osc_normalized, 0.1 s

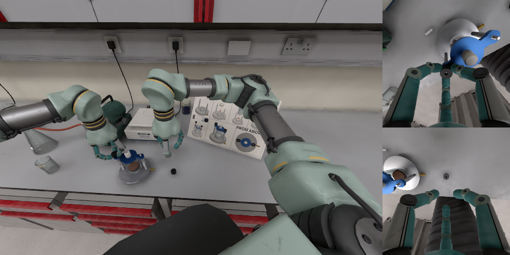R 430 -90 179, 0 0 -100, -81 -59 0, 34, tips 0 -25 147, 22 12 147, -22 12 147. L 533 119 133, 0 0 -100, -53 -85 0, 20, tips 0 18 145, 16 -8 146, -15 -9 145. Base. Head -24 40. Camera 105 -34 552, 70 -31 -65, -41 -91 0

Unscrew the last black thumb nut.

[0.000, 0.000, 0.000, 0.000, 0.000, 0.000, 0.52, 0.000, 0.000, 0.000, 0.000, 0.000, 0.000, 0.000, 0.000, 0.000, 0.000, -0.003, 0.000, 0.001, 0.012, 0.355, 0.93, 0.000, 0.000, 0.000, 0.000, 0.000, 0.000, 0.000, 0.000, 0.000, 0.000, 0.000, 0.000, 0.000, 0.000]
